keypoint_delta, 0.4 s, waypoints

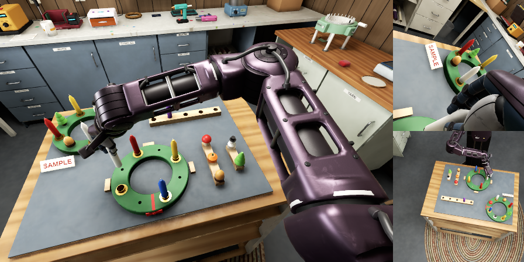R -222 377 295, 0 100 1, -82 -1 57, 10, tips 13 28 104, 20 49 105, 5 52 105, -9 35 47, -18 35 43. Base. Head -20 46. Camera 1400, 0 72 69, 100 0 0

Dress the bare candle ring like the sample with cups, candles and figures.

R507525452492499504506500490t501514495i499494498m500491496r500500500l500500500 B500500500
